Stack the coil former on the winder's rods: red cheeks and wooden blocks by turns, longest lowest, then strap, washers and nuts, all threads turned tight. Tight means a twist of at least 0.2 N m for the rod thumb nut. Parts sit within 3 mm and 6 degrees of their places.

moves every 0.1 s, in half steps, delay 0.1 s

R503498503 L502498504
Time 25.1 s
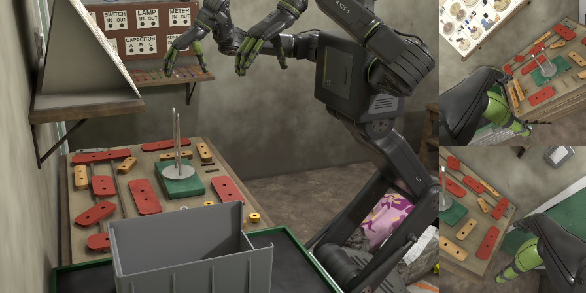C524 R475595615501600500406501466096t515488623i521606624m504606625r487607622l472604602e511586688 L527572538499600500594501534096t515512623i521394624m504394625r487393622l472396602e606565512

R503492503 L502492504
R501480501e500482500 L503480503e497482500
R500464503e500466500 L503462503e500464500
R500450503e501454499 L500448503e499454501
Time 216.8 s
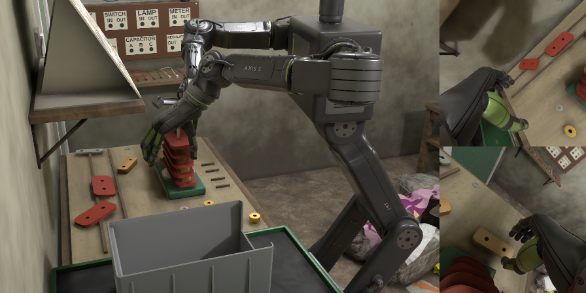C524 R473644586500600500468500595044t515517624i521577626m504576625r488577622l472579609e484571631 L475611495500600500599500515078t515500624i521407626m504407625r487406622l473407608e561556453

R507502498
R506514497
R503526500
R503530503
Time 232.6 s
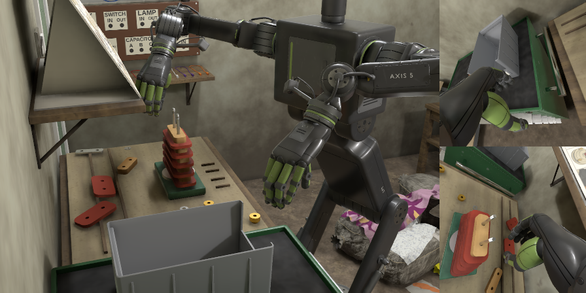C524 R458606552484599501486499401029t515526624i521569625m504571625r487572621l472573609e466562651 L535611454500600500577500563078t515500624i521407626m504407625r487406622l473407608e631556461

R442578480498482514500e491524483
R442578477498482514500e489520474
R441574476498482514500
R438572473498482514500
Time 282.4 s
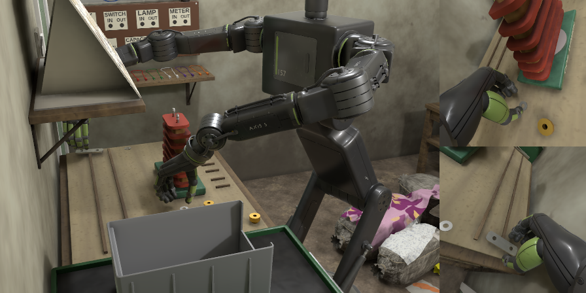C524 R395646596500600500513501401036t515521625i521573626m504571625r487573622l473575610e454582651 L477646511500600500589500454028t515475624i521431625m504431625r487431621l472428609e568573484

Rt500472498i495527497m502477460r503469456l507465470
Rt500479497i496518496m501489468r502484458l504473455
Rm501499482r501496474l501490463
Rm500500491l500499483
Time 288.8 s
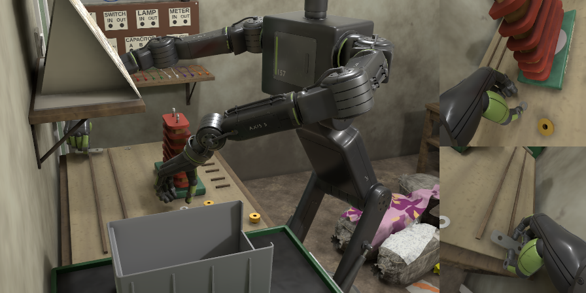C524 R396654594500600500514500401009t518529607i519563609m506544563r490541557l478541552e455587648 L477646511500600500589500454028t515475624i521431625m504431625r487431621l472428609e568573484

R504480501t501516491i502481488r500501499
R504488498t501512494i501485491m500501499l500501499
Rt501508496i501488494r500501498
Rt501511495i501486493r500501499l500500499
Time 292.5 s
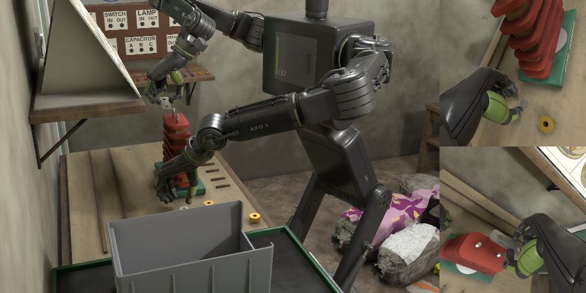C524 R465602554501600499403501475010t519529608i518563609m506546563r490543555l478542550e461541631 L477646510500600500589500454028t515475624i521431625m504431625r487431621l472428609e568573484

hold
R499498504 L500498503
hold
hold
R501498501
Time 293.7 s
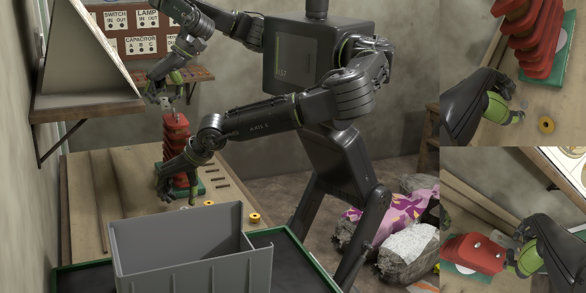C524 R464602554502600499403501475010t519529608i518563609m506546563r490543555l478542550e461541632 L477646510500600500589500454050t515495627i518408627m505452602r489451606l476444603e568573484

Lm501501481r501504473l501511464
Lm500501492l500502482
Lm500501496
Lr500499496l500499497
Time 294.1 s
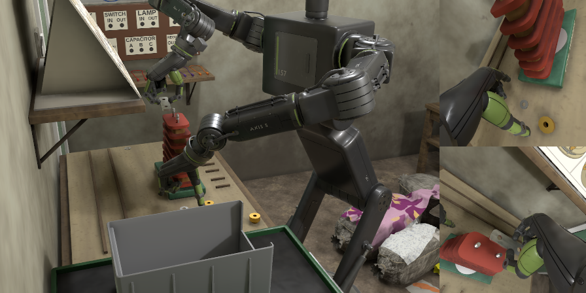C524 R464602554502600499403501475010t519529608i518563609m506546563r490543555l478542550e461541632 L477646510500600500589500454071t515512623i515395624m506456576r490461570l478462563e568573484

Lr500500498l501500498
Lr500500498l501500498
Lt500496501i499504501r500499499l500499499
R508498497499498499500 Lt500484501i499517499l500499499
R515498492497496497500e503496494 Lt500483498i500517498
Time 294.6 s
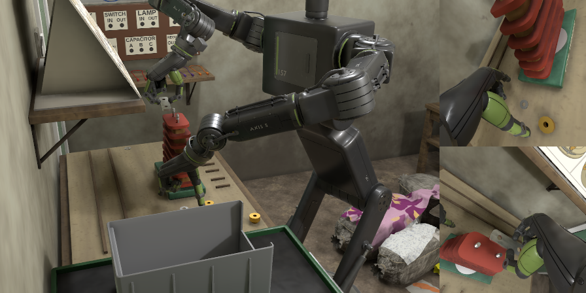C524 R464602554502600499403501475010t519529608i518563609m506546563r490543555l478542550e461541631 L477646510500600500589500454068t515510623i515397624m506456574r490460567l479461560e568573484

R522500488496494496500 Lt500486494i500514492
R528502484496492496500 Lt500488487i501513484
R526506486496494496500 Lt501490485i501511486
R521508489496494496500 Lt502488489i502510492
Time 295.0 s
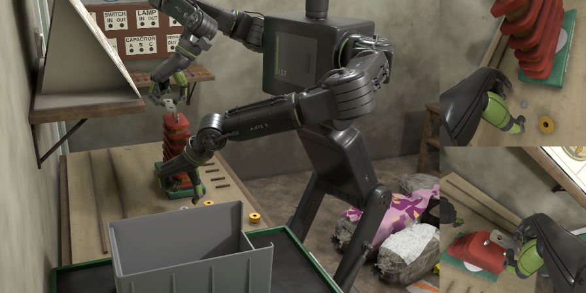C524 R469602550505600496405503470010t519529608i518563609m506546563r490543555l478542550e461541629 L477646510500600500589500454035t515489615i515421612m506456574r490460566l479461559e568573484

R514508494 L503500500t501490495i500502499
R507506498 L506506500t500490497i501507497m500500498r500500498l500500499
R503502500497500500500 L507508498t500497499i500505499m501500500r500500499l500500501
L507506498m500500501l500500501
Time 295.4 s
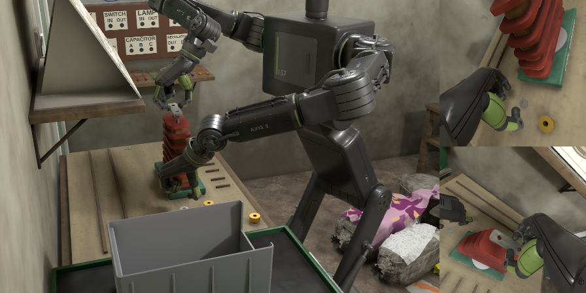C524 R471604549506600495405504468010t519529608i518563609m506546563r490543555l478542550e461542628 L477646509500600500589500454021t516478607i516427608m506456574r490460566l479461559e568574484

Lt500501500i500501501m500500501r500500501l500500501
L501500501t500498500
Lt500492498i501508497m500500498r500500499l500500499
Lt501500500i500500501m500500499r500500499
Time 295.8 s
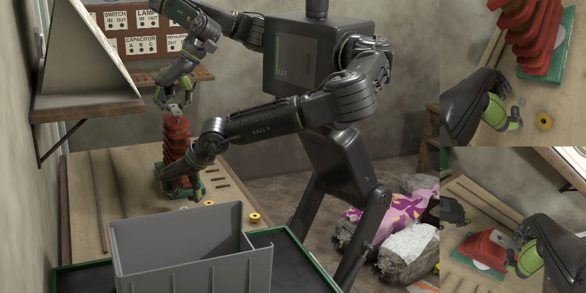C524 R471604549506600494405504468010t519529608i518563609m506546563r490543555l478542550e461542629 L478648509500600500589500454018t516477606i517431607m506456574r490460566l479461560e569575483

Lt501501501i500499501m500500501r499500500
L503510503m500500501r500500501
R503500503500498497500 L503528503m500500501
R503502503 L503536503i500499500
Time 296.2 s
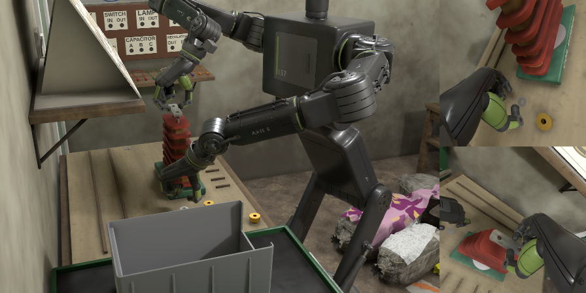C524 R471604549506600494405504468010t519529608i518563609m506546563r490543555l478542550e461542629 L478648509500600500589500454016t517475607i517432608m506456574r490460566l478461559e568575483

R500504503 L503530503
R500506503 L503520503
R503510503 L503512503
R503516503 L501504501
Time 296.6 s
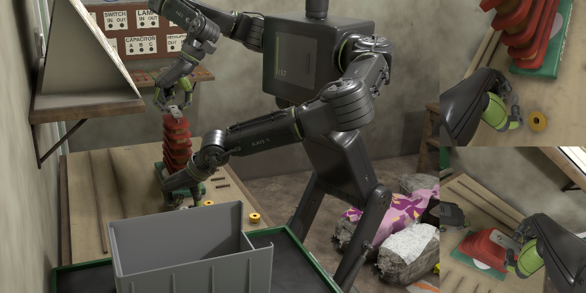C524 R471606549507600494406505467010t519529608i518563609m506546563r490543555l478542550e460544629 L478655509500600500589500454017t517476607i517431607m506456574r490460566l478461559e568580484

R501522501
R500518500 Lt499499500
R500512500 Li499500501
hold
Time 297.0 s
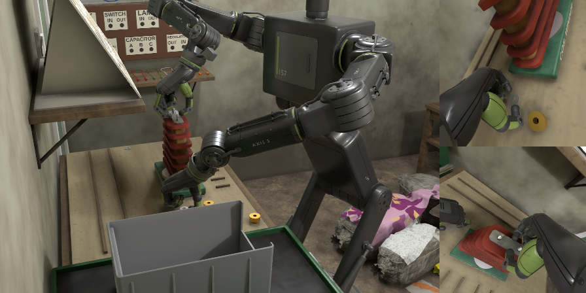C524 R472610549508600494406505467010t519529608i518563609m506546563r490543555l478542550e459546628 L478655509500600500589500454017t517476606i517431607m506456574r490460566l478461559e568580484

hold
Lt500497500i500502501
Rt500519488i504480488 Lt500491500i500505501
Lt500497499i500502499m500500499r500500499
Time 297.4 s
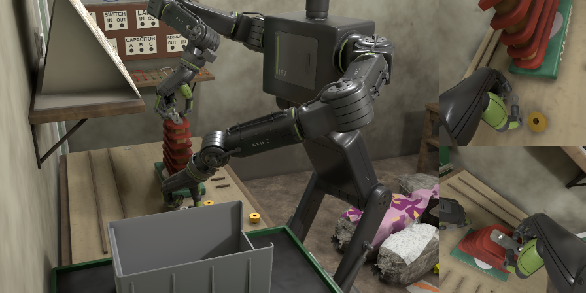C524 R471611549508600494406505467010t519529607i518563609m506546563r490543555l478542550e459546628 L478655509500600500589501454015t517474607i517432607m506456574r490460566l478461559e568580484

Lt501497499i501503499m500500497r500500497l501500497
Li501503499
L504502501m500500497r500500497
Lt500499500i500503500m500500497r500500497l500500498
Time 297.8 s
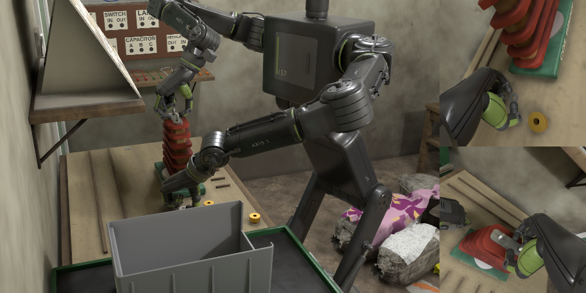C524 R471611549508600494406505467010t519529607i518563609m506546563r490543555l478542550e459546628 L478656509500600500589501454008t517469605i518435606m506456571r490460563l479461556e568580484

Lt500499500i500503500m500500497l500500498
Lt500498500m500500497r500500497l500499498
Li500503500m500500497l500499498
Lt500498500m500500497r500499498
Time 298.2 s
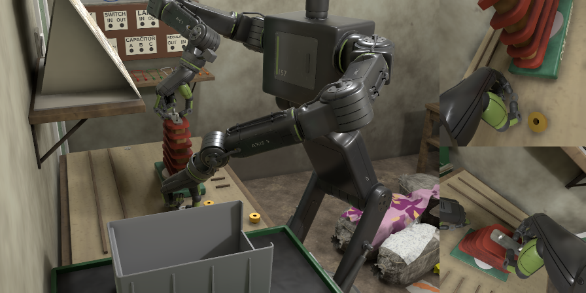C524 R471611549507600494406505467010t519529607i518563609m506546563r490543555l478542550e459546628 L478656509500600500589501454006t517468605i518437606m506456567r490460560l479460554e568580484

R501500501t500518492i504482490 Li500503500l500499498
Rt500508496i502491496 Lt500498499m500499498r499499499
Rt500499500i500501500 Lr499499499
Rt500497500i500503500 Lt501497499i501504499
Rt500495500i499505500 Lr500499499
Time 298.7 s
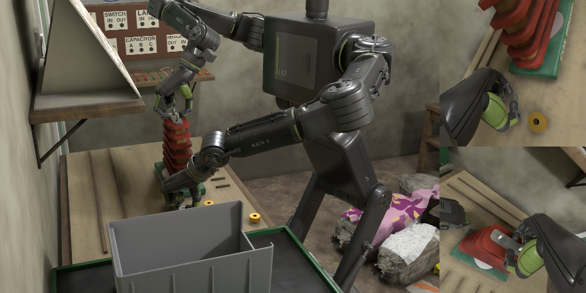C524 R471611549507600494406505467011t519528607i518563609m506546563r490543555l478542550e459546628 L478656509499600500589501454006t517468606i518438607m506455565r490459558l478459552e568580484

Rt499491501i499510500m500499504r500499502l500500502
Rt499496499i499509499m500499506r500498506l500499503 Lt500497499
Ri499508499m500500506r500499504l501498506
Rt499502499m500501505r500499507l501499503
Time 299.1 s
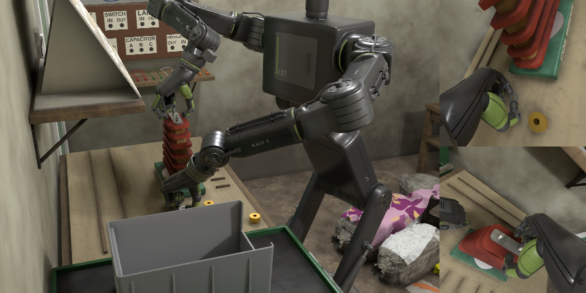C524 R471611549507600494406505467022t518521607i517572608m506544566r490541559l478541553e459546628 L478656509499600500589501454006t518468606i518438607m506455564r490458557l478459552e568580484

Ri500499500m500499508l501499505 L504490501
Ri500497500m500498507r500499505l501499504 L504474504
R500488506m500499508r500500502 L500446508500498500500e500464497
R499472513500502500500i500498500r500500501 L498424517500494500500
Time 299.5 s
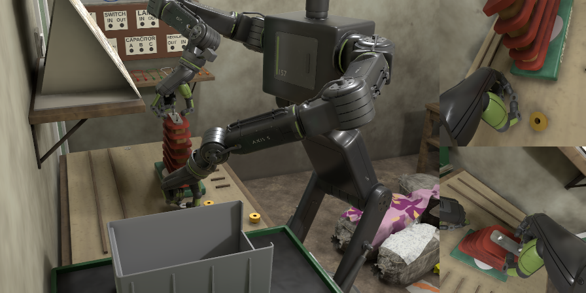C524 R471609549507600494406505467020t517523607i517572607m506543573r490540566l479539559e460545628 L478650510500600500589500454006t518468606i518438607m506455564r490458557l478459552e568576484

R493466526500508500500m500501504e504482520 L497408527500490500500
R487468542501514501500m500500499e503480530 L496398537500488500500
R476486562501522501500m500500498e499490543 L495394541500488500500
R464506575502528504500 L495394544499486499500
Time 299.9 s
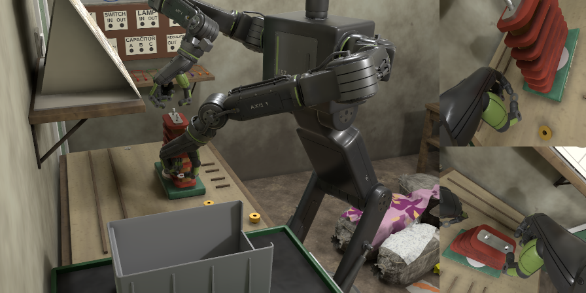C524 R468604557506600494403504477019t517523607i517571607m506543575r490540566l479539559e460542635 L477630516500600500592501462006t518468606i518438607m506455564r490458557l478459552e569561484

R453526582503530503500m500500499 L494396548499486499500
R445538579503530503500 L491398551500486500500e489430525
R441548574503530503500 L490408553500484500500e486432530
R441552571503530503500 L489418557500484500500e482438535
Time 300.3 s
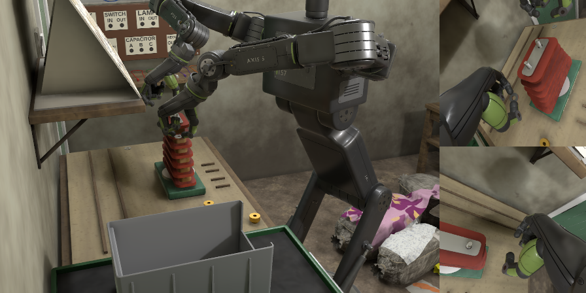C524 R456612574503600495400503499019t517523607i517571607m506543575r490540566l479539559e458547648 L475608527500600500596500472006t518468606i518438607m506455564r490458557l478459552e567545489

R443556569503530503500 L493438553500488500500e482454532
R443556567503528503500 L494458546500492500500e482468526
R441558563504528501500 L496486531501494499500e483484519
R441560560503528500500 L498506517501496501500
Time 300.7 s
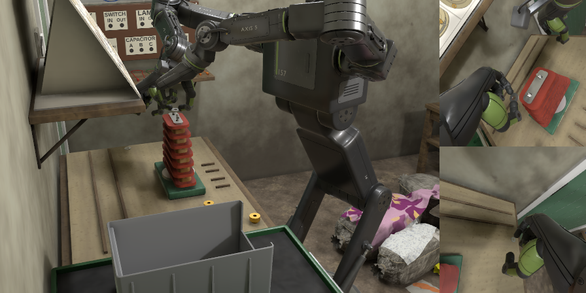C524 R443625589501600497402502521019t517523607i517571607m506543575r490540566l479539559e457555657 L473600537500600500598500479006t518468606i518438607m506455564r490458557l478459552e563537495

R442562558501528501500 L502512507501498501500
R445562558503526503500e500528518 L503506503
R453560552503524503500
R460556542503520503500
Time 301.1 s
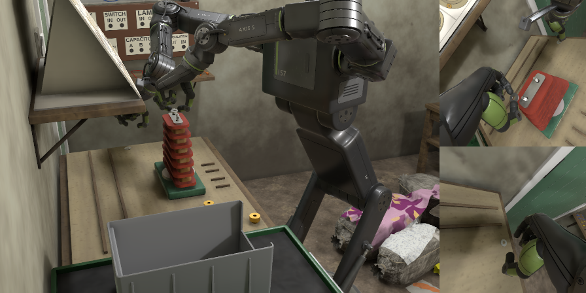C524 R431639601501600499408501539019t517523607i517571607m506543575r490540566l479539559e457561662 L473602538500600500598500480006t518468606i518438607m506455564r490458557l478459552e562538496

R473548530501514501500e497536503
R487536515501508501500e497534503
R496520507
hold
